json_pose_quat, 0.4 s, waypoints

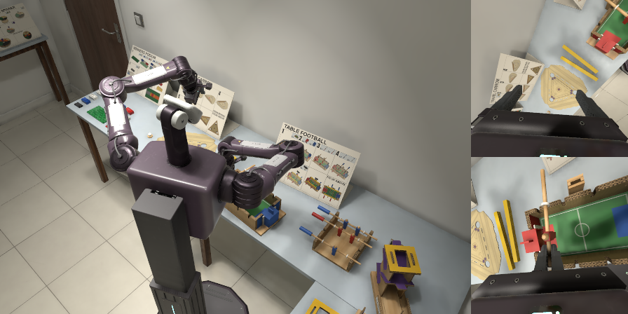R 458 -13 147, 39 5 -92, -54 -80 -27, 6. L 629 200 431, 42 -2 -91, -90 -5 -42, 110. Base. Camera -709 -481 1446, 69 26 -68, 33 -94 -2
{"right": {"position": [0.458, -0.013, 0.147], "rotation": [0.086, -0.931, 0.306, -0.179], "gripper": 0.006}, "left": {"position": [0.629, 0.200, 0.431], "rotation": [0.144, -0.705, 0.675, -0.163], "gripper": 0.110}, "base": [0.000, 0.000, 0.000]}

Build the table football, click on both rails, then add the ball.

{"right": {"position": [0.465, 0.020, 0.104], "rotation": [0.102, -0.950, 0.241, -0.172], "gripper": 0.000}, "left": {"rotation": [0.144, -0.704, 0.676, -0.163]}}
